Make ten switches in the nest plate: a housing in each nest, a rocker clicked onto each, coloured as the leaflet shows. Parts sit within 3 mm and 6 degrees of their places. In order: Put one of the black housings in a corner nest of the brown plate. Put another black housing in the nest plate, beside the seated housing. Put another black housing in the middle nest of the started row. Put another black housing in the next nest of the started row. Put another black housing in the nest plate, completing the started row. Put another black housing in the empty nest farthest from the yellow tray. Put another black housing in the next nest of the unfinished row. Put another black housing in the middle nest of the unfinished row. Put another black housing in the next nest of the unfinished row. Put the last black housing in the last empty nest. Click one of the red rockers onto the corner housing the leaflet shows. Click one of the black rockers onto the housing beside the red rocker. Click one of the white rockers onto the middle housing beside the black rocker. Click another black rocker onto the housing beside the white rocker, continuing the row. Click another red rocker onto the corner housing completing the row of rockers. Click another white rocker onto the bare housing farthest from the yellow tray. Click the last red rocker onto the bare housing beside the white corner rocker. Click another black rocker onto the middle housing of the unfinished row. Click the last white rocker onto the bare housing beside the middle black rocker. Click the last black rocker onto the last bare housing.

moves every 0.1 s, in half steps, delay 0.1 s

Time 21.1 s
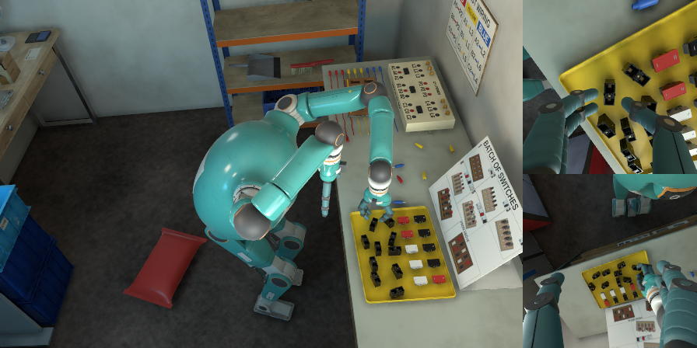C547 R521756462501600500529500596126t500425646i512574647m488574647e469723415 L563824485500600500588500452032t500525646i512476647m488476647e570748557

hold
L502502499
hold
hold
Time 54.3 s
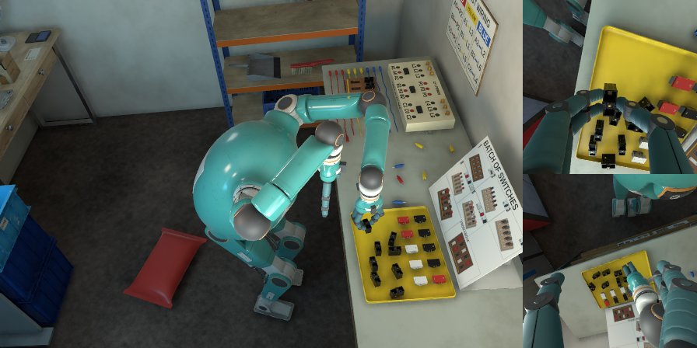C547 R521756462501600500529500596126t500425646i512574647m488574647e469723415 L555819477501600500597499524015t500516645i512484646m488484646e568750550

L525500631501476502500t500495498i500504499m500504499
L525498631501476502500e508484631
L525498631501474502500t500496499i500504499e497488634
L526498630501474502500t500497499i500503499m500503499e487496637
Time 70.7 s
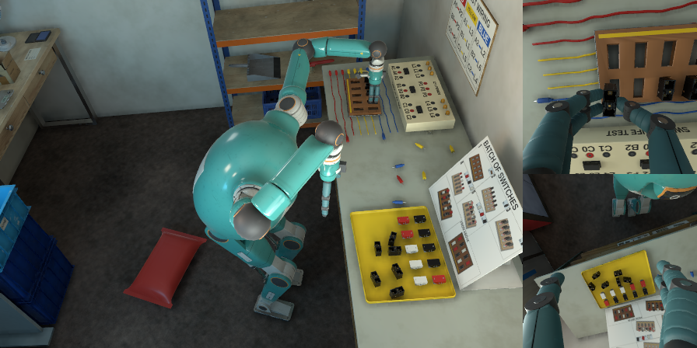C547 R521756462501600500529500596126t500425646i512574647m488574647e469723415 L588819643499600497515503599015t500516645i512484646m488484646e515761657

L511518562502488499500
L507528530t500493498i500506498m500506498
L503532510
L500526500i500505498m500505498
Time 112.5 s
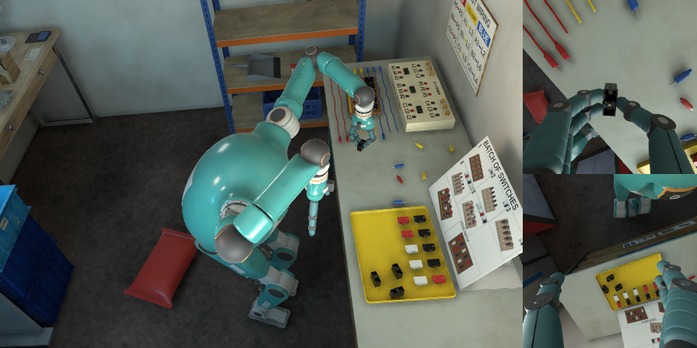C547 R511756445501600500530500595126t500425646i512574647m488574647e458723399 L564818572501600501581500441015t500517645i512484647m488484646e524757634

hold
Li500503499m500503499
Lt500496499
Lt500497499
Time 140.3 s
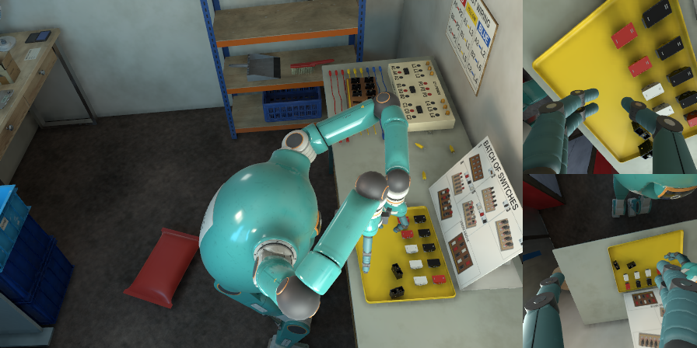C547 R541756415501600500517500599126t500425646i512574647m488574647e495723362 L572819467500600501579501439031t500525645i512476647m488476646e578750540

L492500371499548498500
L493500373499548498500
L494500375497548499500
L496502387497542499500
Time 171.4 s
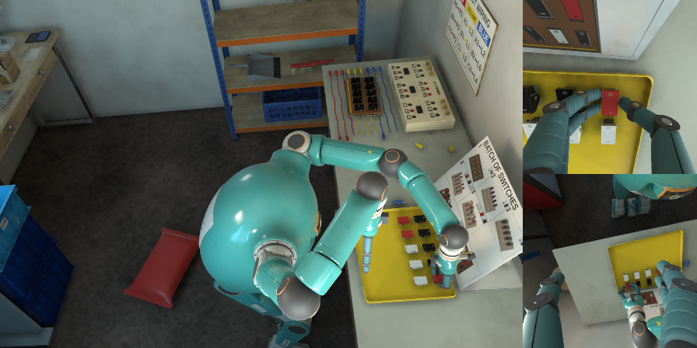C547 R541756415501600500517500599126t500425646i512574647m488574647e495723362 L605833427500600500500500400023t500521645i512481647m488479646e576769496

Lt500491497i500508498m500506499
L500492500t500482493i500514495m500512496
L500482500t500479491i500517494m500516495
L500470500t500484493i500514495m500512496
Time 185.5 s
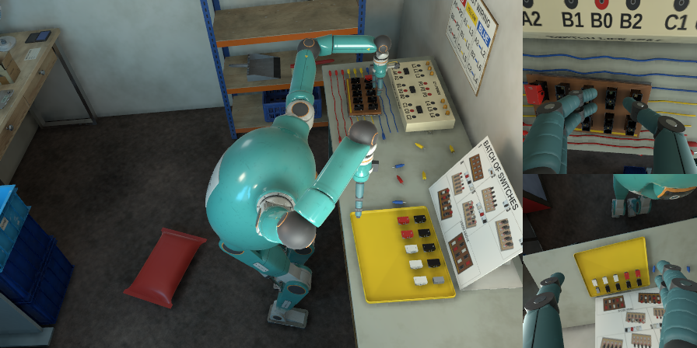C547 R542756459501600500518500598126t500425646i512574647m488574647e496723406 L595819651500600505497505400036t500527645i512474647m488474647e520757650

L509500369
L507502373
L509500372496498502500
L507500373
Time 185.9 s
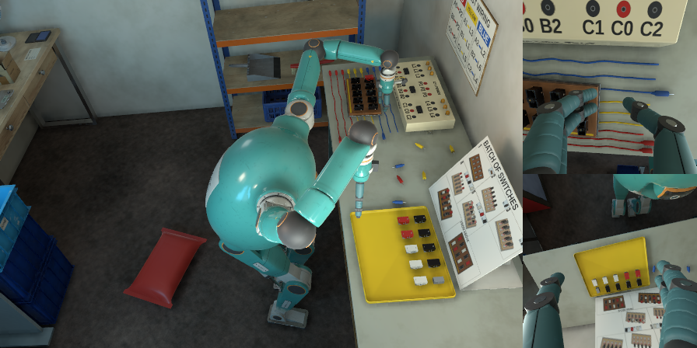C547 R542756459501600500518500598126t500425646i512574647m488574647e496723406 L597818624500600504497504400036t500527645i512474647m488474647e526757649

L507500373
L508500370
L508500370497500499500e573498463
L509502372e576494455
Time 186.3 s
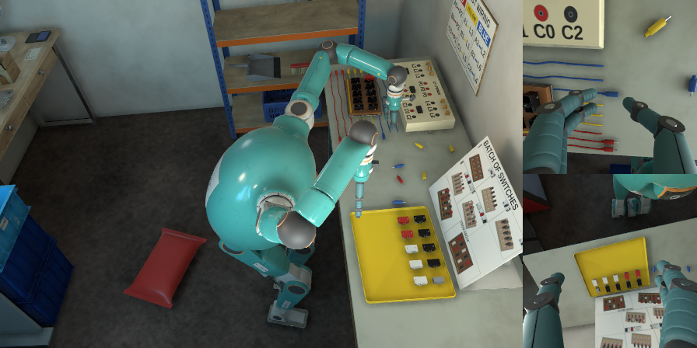C547 R542756459501600500518500598126t500425646i512574647m488574647e496723406 L599819592500600503497503400036t500527645i512474647m488474647e544757641

L509500372e581494443
L507500373498498501500
L507500373
L509500372
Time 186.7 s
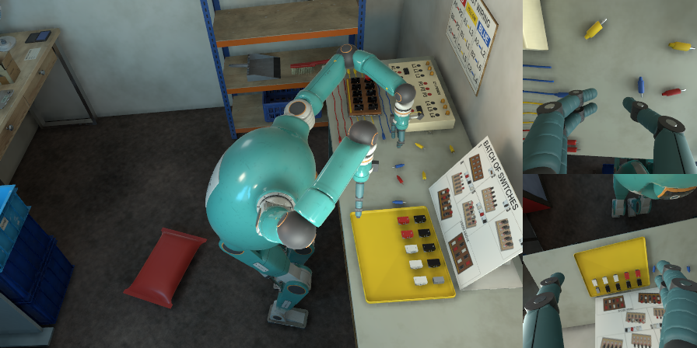C547 R542757459500600500518500598126t500425646i512574647m488574647e496723406 L600819569500600503498503400036t500527645i512474647m488474647e557757632

L508500370497500499500e571498410
L506500371e563494403
L507500373e555496397
L507500373498498501500e549504394
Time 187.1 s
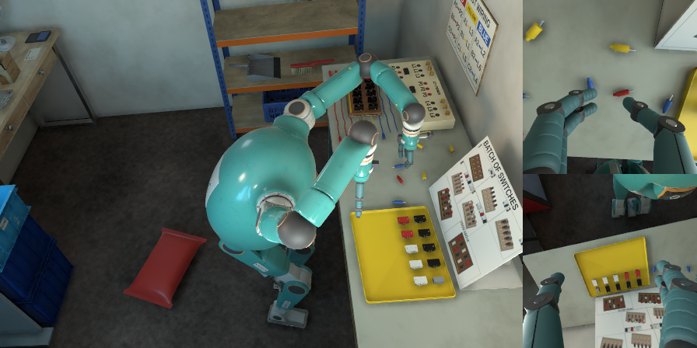C547 R542756459501600500518500598126t500425646i512574647m488574647e496723406 L602818541500600502498502400036t500527645i512474647m488474647e573756612

L509500372e540504390
L508500375497500499500e531504385
L507500373e520504386
L506502376e511504382
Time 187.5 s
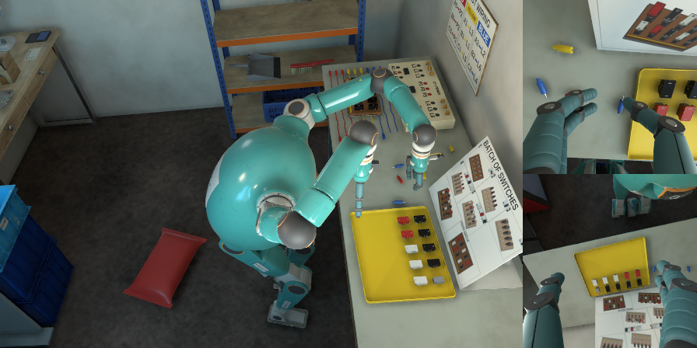C547 R542756459501600500518500598126t500425646i512574647m488574647e496723406 L604819510499600501499501400036t500527645i512474647m488474647e583757581

L506502380497498499500
L506508402
L506516432
L503526462
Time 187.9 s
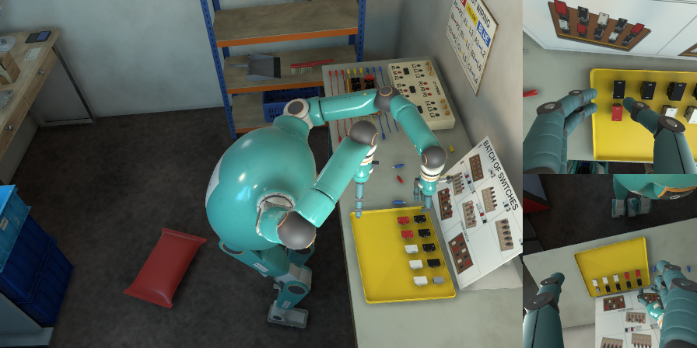C547 R542756459501600500518500598126t500425646i512574647m488574647e496723406 L605820489499600500500500400036t500527645i512474647m488474647e583760560

L502534486
L501530497
L500520500
L500508500
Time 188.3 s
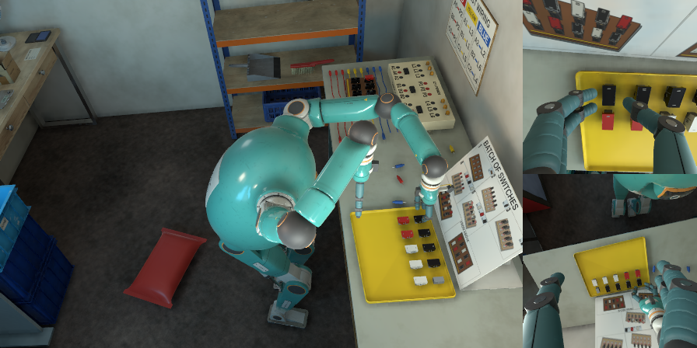C547 R542756459501600500518500598126t500425646i512574647m488574647e496723406 L605826487500600500500500400036t500527645i512474647m488474647e583763558

hold
hold
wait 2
L498508501
L495514503
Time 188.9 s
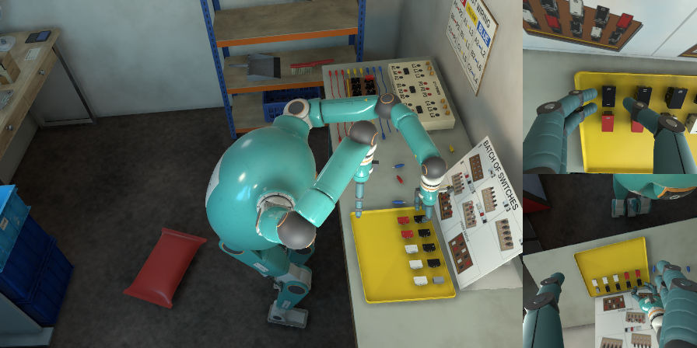C547 R542756459501600500518500598126t500425646i512574647m488574647e496723406 L605826487500600500500500400036t500527645i512474647m488474647e583763558

L495520503502500499500
L496522500
L497522499
L498518501t500496500i500504500m500504500
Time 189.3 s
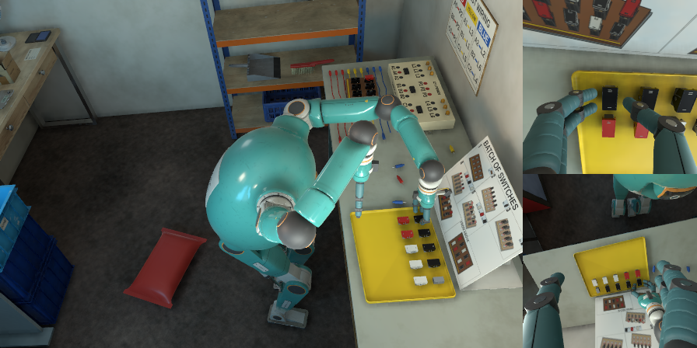C547 R542756459501600500518500598126t500425646i512574647m488574647e496723406 L604831487500600500500500400036t500527645i512474647m488474647e584765558

L500514500t500495500i500505500m500505500
L500510500t500495500i500505500m500505500
L500506500t500495500i500505500m500505500
Lt500497499i500503499m500503499
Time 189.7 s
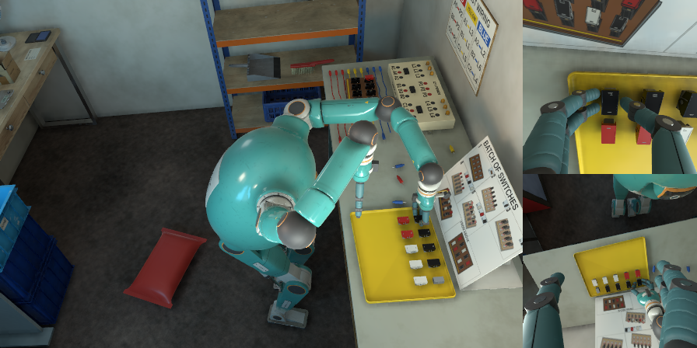C547 R542756459501600500518500598126t500425646i512574647m488574647e496723406 L604834487500600500500500400027t500522645i512479647m488479647e584766558

Lt500487496i500510497m500510497
Lt500496499i500503499m500503499
L500498500t500490497i500508498m500508498
L500492500t500484494i500513496m500513496
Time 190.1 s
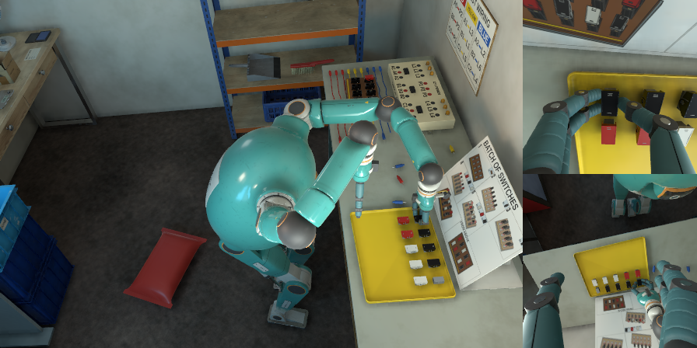C547 R542756459501600500518500598126t500425646i512574647m488574647e496723406 L604834487500600500500500400020t500519645i512482646m488482646e584766558

L500482500t500483493
L500468500t500485494
L500458500t500487495i500510497m500510497
L500454500t500489496i500509497m500509497
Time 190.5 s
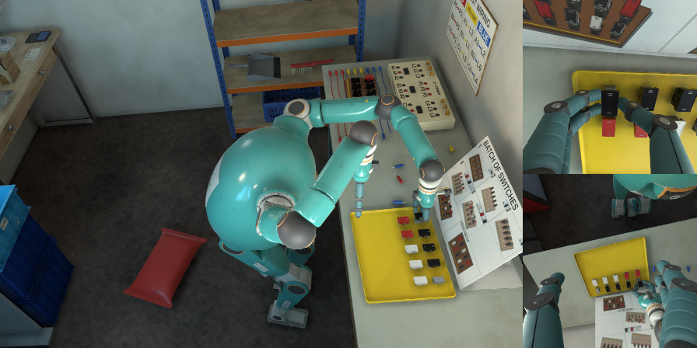C547 R542756459501600500518500598126t500425646i512574647m488574647e496723406 L604829487500600500500500400018t500518645i512483646m488483646e584765559

L500456500t500491497i500508498m500508498
L500464500t500492497i500507498m500507498
L500478500t500493497i500506498m500506498
L500490500t500494498
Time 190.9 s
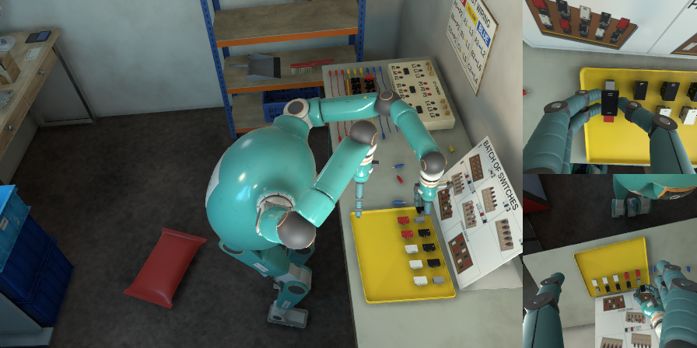C547 R542756459501600500518500598126t500425646i512574647m488574647e496723406 L604820487500600500500500400019t500518645i512482646m488482646e583760559

Li500505498m500505498
hold
hold
L499500507t500486494i500511496m500511496
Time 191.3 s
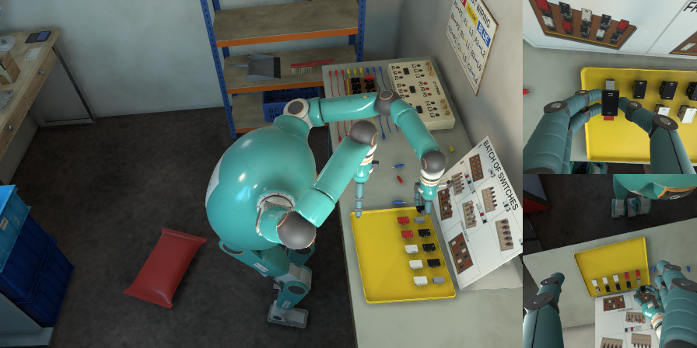C547 R542756459501600500518500598126t500425646i512574647m488574647e496723406 L604819487500600500500500400019t500519645i512482646m488483646e583760559

L498500519t500476489i500519493m500519493
L499500546503500501500t500471484i500523490m500523490
L496500576504500500500
L494500602504500500500e502484591
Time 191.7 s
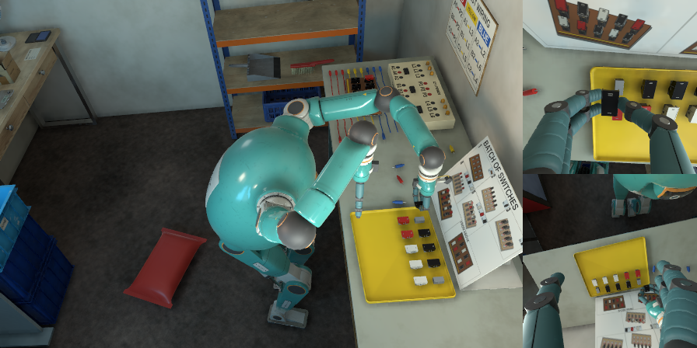C547 R542756459501600500518500598126t500425646i512574647m488574647e496723406 L604819494500600502500502400017t500517644i512483646m488483646e583759563

L493500618504502500500t500472485i500523490m500523490
L492500625507502501500
L491500628507502501500
L491500624507502501500
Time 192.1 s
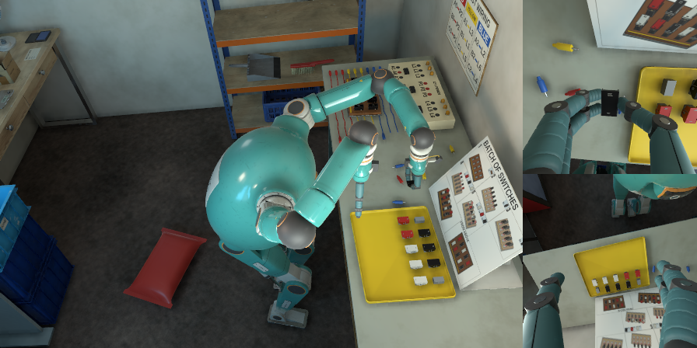C547 R542756459501600500518500598126t500425646i512574647m488574647e496723406 L602820520501600505499505400017t500517644i512483646m488483646e582756585

L492500625507502501500
L492500625507502501500e456492599
L492498625507500501500e447492599
L492498625507500501500e443494590
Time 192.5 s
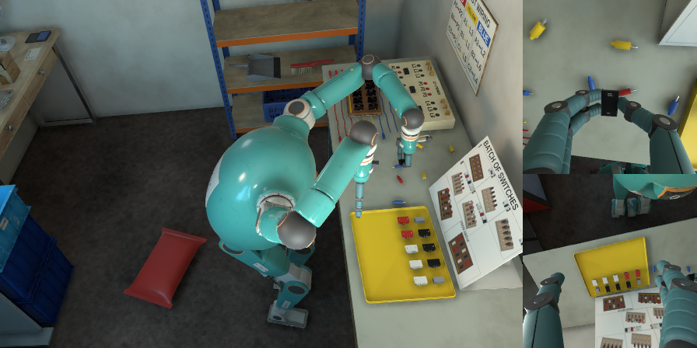C547 R542757459501600500518500598126t500425646i512574647m488574647e496723406 L600820547501600510498510400017t500517644i512483646m488483646e575756608

L492500625507502501500
L494500624506502499500
L492500625506502499500
L492500625507502501500
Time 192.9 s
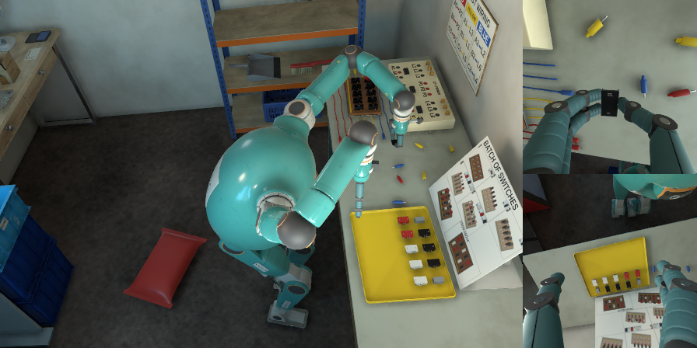C547 R542756459501600500518500598126t500425646i512574647m488574647e496723406 L598819574502599514497514401017t500517644i512483646m488483646e561756627

L492500625507502501500
L492500625507502501500
L492500625507500501500
L492500625508500498500
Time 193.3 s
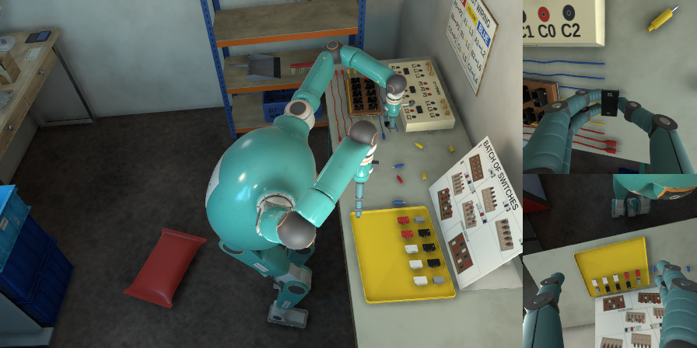C547 R542756459501600500518500598126t500425646i512574647m488574647e496723406 L597820601501598518495518402017t500517644i512483646m488483646e544757641

L492500625508502498500
L492500625506502499500
L492500625506502499500
L492500625507502501500e447504516
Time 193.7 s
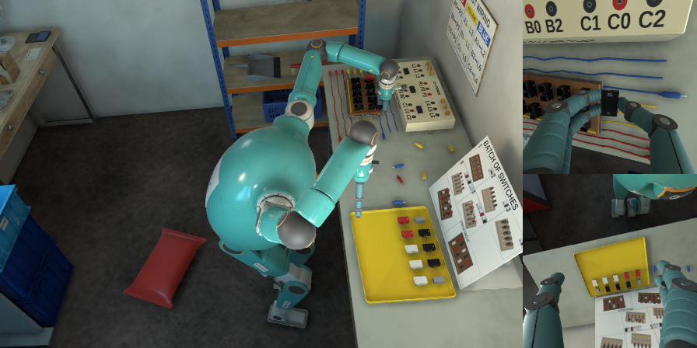C547 R542756459501600500518500598126t500425646i512574647m488574647e496723406 L595820632502597523494523403017t500517644i512483646m488483646e526757649

L492500625507502501500e459508512
L492500625506500499500
L492500625508500498500
L491500619509502500500
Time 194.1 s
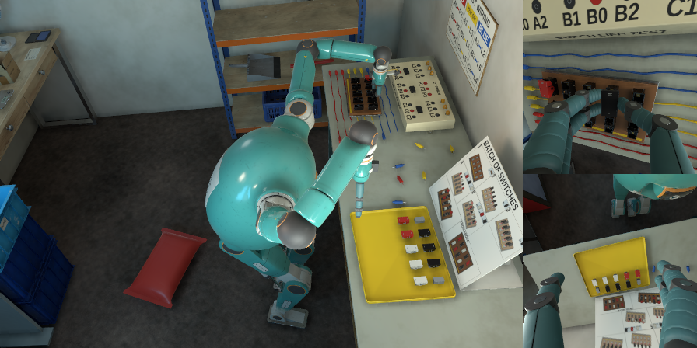C547 R542756459501600500518500598126t500425646i512574647m488574647e496723406 L593820655502596526494527404017t500517644i512483646m488483646e519758651

L493500609506502499500
L494500584504500500500
L495504556504500500500
L499514525
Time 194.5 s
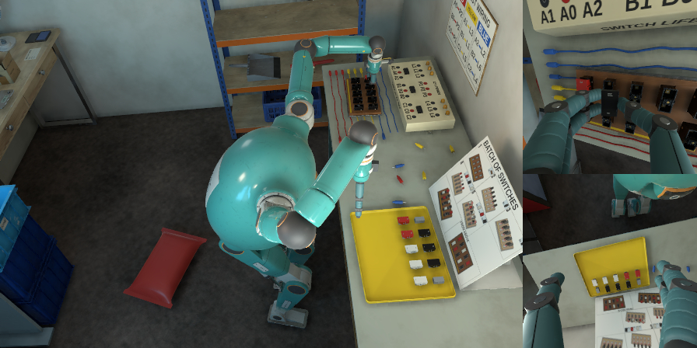C547 R542756459501600500518500598126t500425646i512574647m488574647e496723406 L591820676502595530493530405017t500517644i512483646m488483646e517758651

L501520506
L500518500
L500512500
L500506500
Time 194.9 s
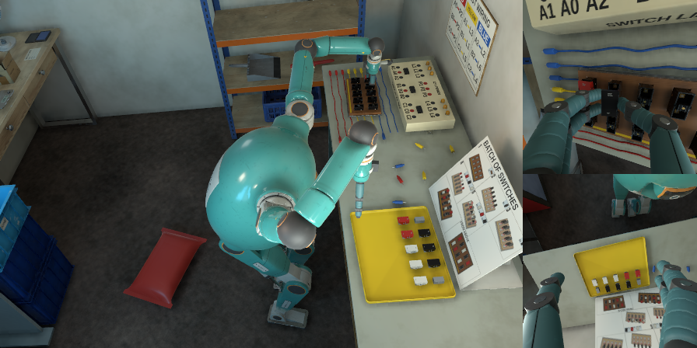C547 R542756459501600500518500598126t500425646i512574647m488574647e496723406 L591823678502595531493531405017t500517644i512483646m488483646e517758651

hold
Lt500473486
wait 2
L501504497
L500508496
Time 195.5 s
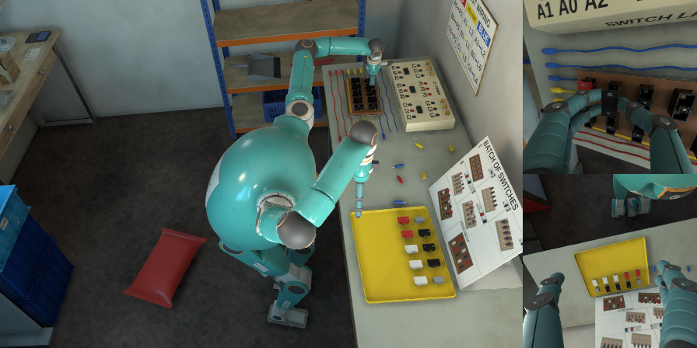C547 R542756459501600500518500598126t500425646i512574647m488574647e496723406 L591824678502595531493531405017t500517644i512483646m488483646e517758651

L500510496501500497500
L501510497
L500508500500500500500
L500506500
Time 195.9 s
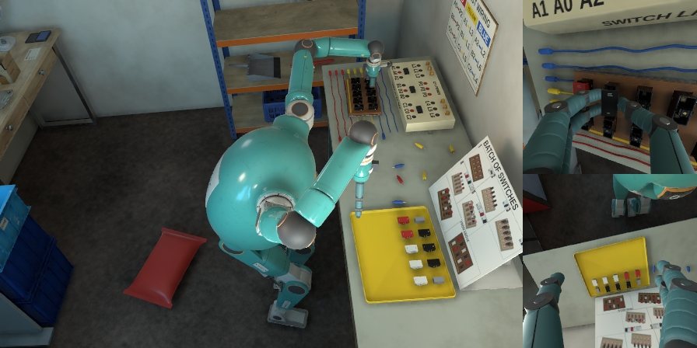C547 R542756459501600500518500598126t500425646i512574647m488574647e496723406 L592826678503595531493532405017t500517644i512483646m488483646e517757651

L501504502
hold
L500500504494500501500
L499500507487500502500
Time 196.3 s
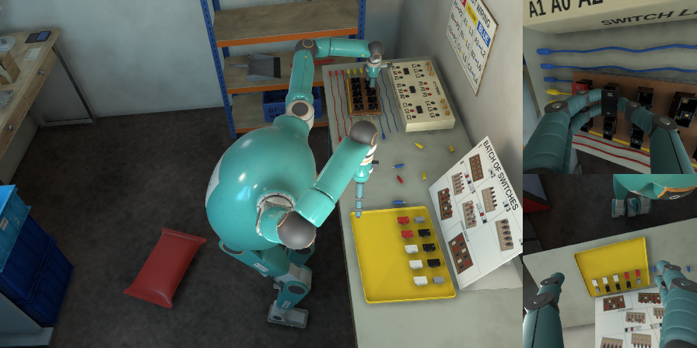C547 R542756459501600500518500598126t500425646i512574647m488574647e496723406 L592827678503595530493530405017t500517644i512483646m488483646e518758651

L499500507480500501500
L501500506473500500500
L504500507473500500500
L503504505476500501500
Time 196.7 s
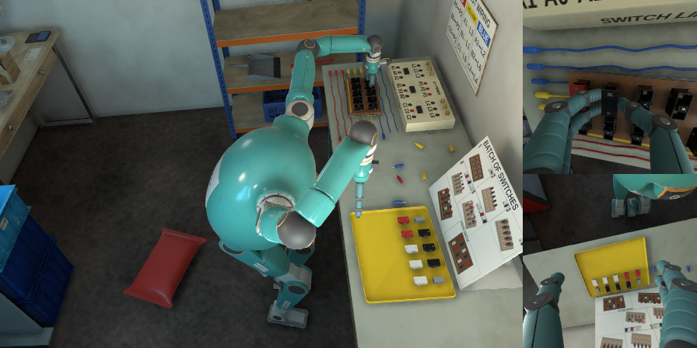C547 R542756459501600500518500598126t500425646i512574647m488574647e496723406 L592827679502599515493515401017t500517644i512483646m488483646e519758651

L499506503483500502500
L498506501491500500500
L500504500
hold
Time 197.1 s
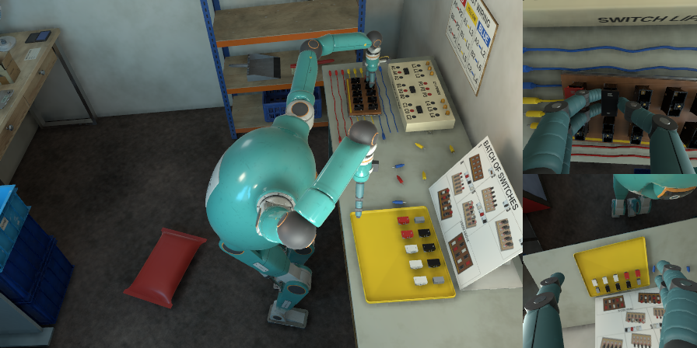C547 R542756459501600500518500598126t500425646i512574647m488574647e496723406 L592828679501600504493504400017t500517644i512483646m488483646e522759650

hold
L500508500
L500514500
L502516499
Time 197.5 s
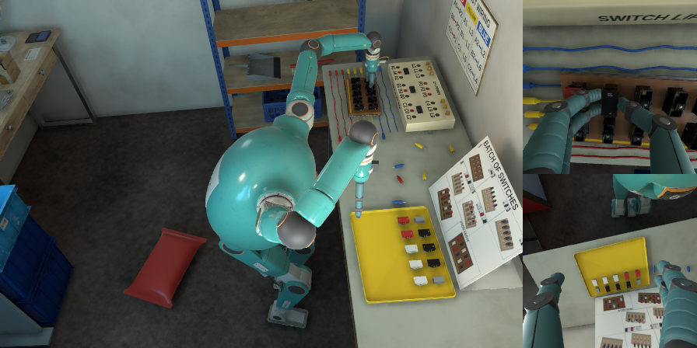C547 R542756459501600500518500598126t500425646i512574647m488574647e496723406 L592829679502600504493505400017t500517644i512483646m488483646e522759650

L502520499
L500522500t500474487i500524489m500524489
Lt500472485i500523490m500523490
L503512501
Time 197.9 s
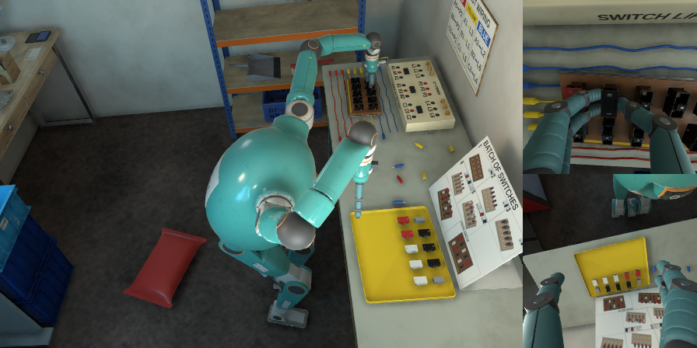C547 R542757459501600500518500598126t500425646i512574647m488574647e496723406 L591829679502600505493505400016t500517644i512483646m488483646e522759650

L503506501
L503498501
L502492499
L502490499
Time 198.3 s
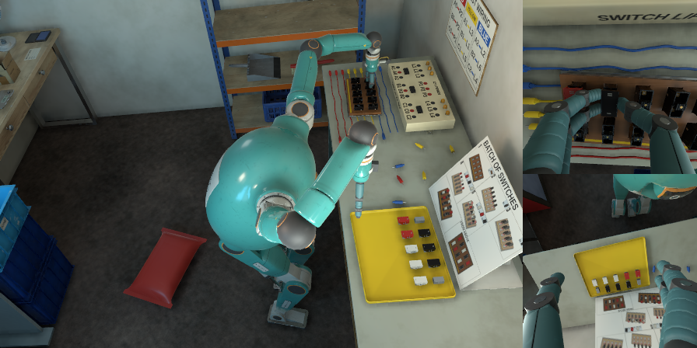C547 R542757459501600500518500598126t500425646i512574647m488574647e496723406 L592829679501600504493504400017t500517644i512483646m488483646e522759650

L500490500
hold
hold
hold
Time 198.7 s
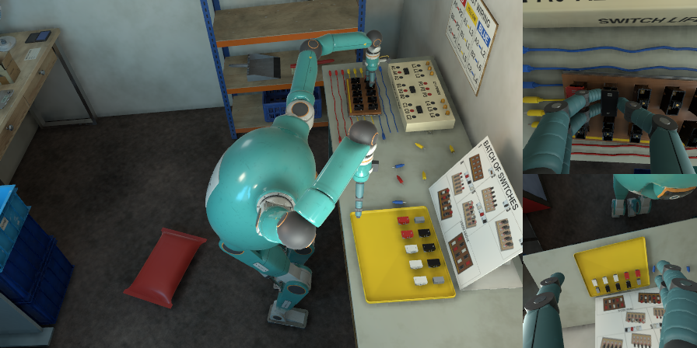C547 R542756459501600500518500598126t500425646i512574647m488574647e496723406 L592827679501600504493504400017t500517644i512483646m488483646e522758650

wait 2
L500504500
L500508500t500479490i500518493m500518493
L500508500t500493497i500506498m500506498
L502506499t500501500i500499500m500499500
L502504499498500501500t500502500i500498500m500498500
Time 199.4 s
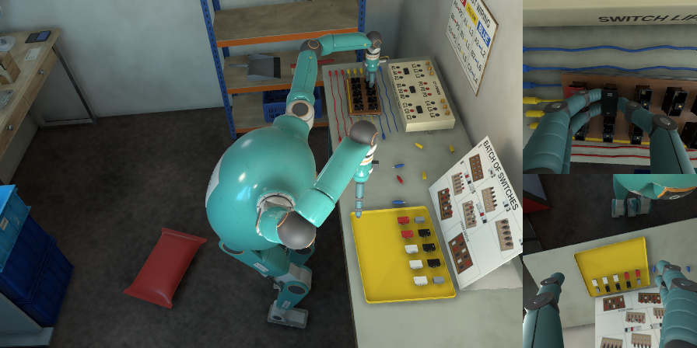C547 R542756459501600500518500598126t500425646i512574647m488574647e496723406 L592828679501600504493505400017t500517644i512483646m488483646e522758650

Lt500503500i500497500m500497500
L500502500t500503500i500496500m500496500
Lt500506501i500495500m500494500
hold
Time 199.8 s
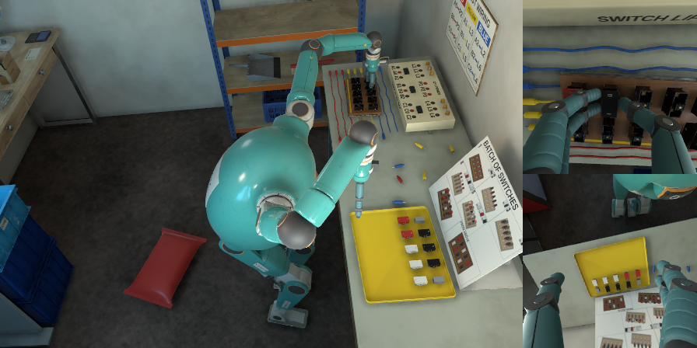C547 R542756459501600500518500598126t500425646i512574647m488574647e496723406 L592829679501600504493504400024t500521644i512479646m488480646e523759650

Lt500504501i500497500
L500496500t500503500i500498500
L500488500t500502500i500498500m500498500
L501472497e492504502
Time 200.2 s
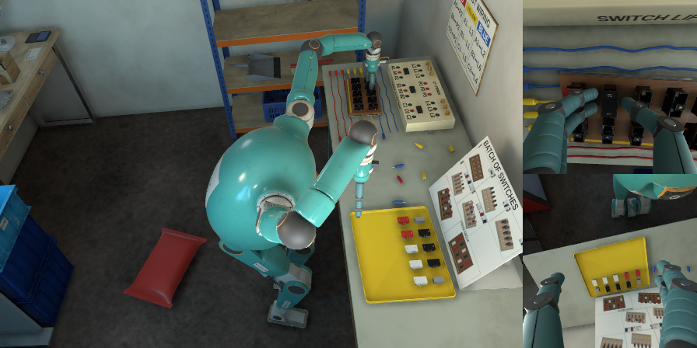C547 R542756459501600500518500598126t500425646i512574647m488574647e496723406 L592829679501600504493504400033t500526645i512475646m488475646e523758650

L502456495
L502454477500498500500
L502468452500496500500
L506482420500494500500
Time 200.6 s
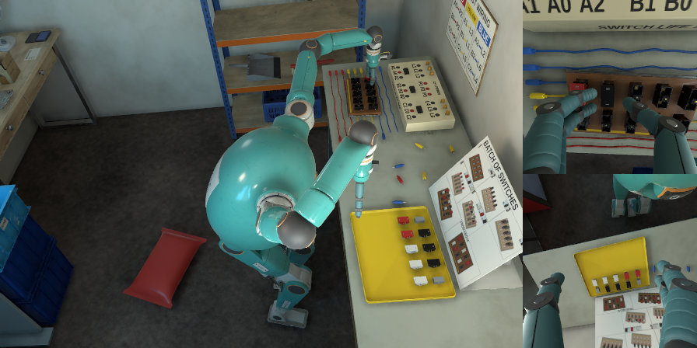C547 R542756459501600500518500598126t500425646i512574647m488574647e496723406 L592820676501600504494504400036t500527645i512474646m488474646e520758651

L508494393498492501500
L509500376498490501500
L509500372498490501500
L509500369496490502500e519504497
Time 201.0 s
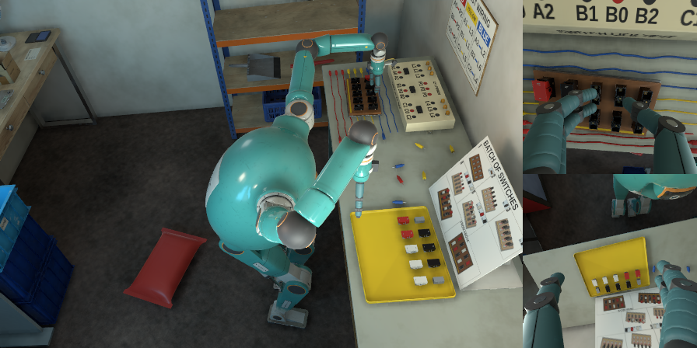C547 R542756459501600500518500598126t500425646i512574647m488574647e496723406 L593818656501600504499504400036t500527645i512474646m488474646e518758651

L510502371496490502500
L510500371497490499500
L510500371497488499500
L509500369496488502500
